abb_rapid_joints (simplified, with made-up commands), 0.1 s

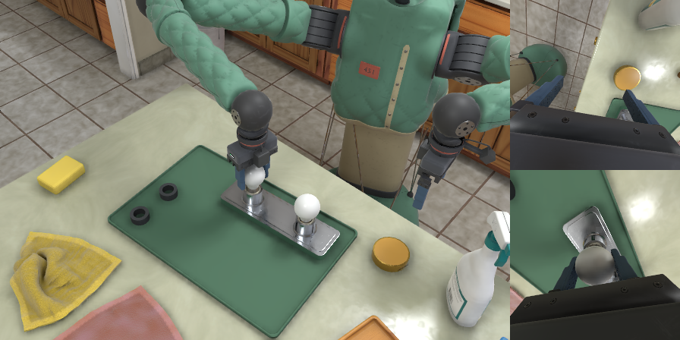R joints 121 43 -112 106 -68 84 -1, 740 -187 104, 0 1 -100, -85 52 1, 58. L joints 138 46 -124 115 -60 81 -47, 657 209 153, 0 0 -100, 97 -25 0, 110. Torso joints 497. Camera 1535 154 1004, -65 -27 -71, -39 92 0
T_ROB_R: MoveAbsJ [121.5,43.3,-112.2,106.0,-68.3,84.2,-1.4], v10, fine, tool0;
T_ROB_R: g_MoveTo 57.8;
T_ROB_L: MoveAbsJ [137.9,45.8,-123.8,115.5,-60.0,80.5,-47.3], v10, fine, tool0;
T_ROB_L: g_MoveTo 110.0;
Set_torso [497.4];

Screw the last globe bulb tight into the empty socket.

T_ROB_R: MoveAbsJ [123.8,42.6,-115.5,106.2,-67.0,81.9,26.3], v150, fine, tool0;
T_ROB_R: g_MoveTo 40.5;
